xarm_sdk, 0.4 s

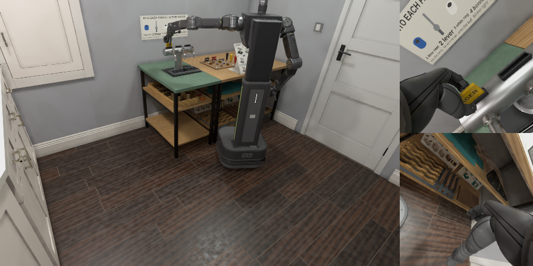R 163 -301 603, -7 -18 -98, 99 13 -10, 81, tips 13 -10 103, 18 89 104, 3 90 105, -11 90 102, -24 88 86. L 458 706 1004, 1 0 -100, -87 -49 0, 22, tips 12 -22 104, 20 -57 105, 6 -57 105, -9 -34 54, -18 -33 48. Base. Camera -1842 666 1515, 83 -11 -55, -10 -99 5
right.set_servo_cartesian([163.1, -300.6, 603.0, -174.4, 9.9, 98.4])
right.set_gripper_position(850)
right.move_thumb(12.6, -10.4, 103.3)
right.move_index(17.7, 89.0, 104.2)
right.move_middle(3.4, 89.7, 105.3)
right.move_ring(-10.5, 90.0, 102.2)
right.move_little(-23.6, 87.9, 85.7)
left.set_servo_cartesian([457.9, 705.9, 1003.7, -179.8, -0.3, -60.8])
left.set_gripper_position(235)
left.move_thumb(12.2, -21.9, 104.1)
left.move_index(19.6, -56.8, 105.2)
left.move_middle(5.7, -56.8, 105.1)
left.move_ring(-8.7, -33.9, 53.6)
left.move_little(-18.2, -33.5, 48.2)
base.move(0.0, 0.0, 0.0)

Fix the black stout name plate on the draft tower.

right.set_servo_cartesian([163.1, -300.5, 603.0, -174.4, 9.9, 98.4])
right.move_thumb(12.5, -10.3, 103.3)
right.move_index(17.8, 89.0, 104.3)
right.move_middle(3.3, 89.6, 105.3)
right.move_ring(-10.6, 89.9, 102.2)
right.move_little(-23.7, 87.8, 85.8)
left.set_servo_cartesian([458.0, 705.8, 1039.8, -179.8, -0.3, -60.8])
left.set_gripper_position(237)
left.move_thumb(12.2, -21.8, 104.2)
left.move_index(19.5, -56.9, 105.2)
left.move_middle(5.7, -56.9, 105.1)
left.move_ring(-8.7, -33.9, 55.1)
left.move_little(-18.1, -33.5, 48.6)
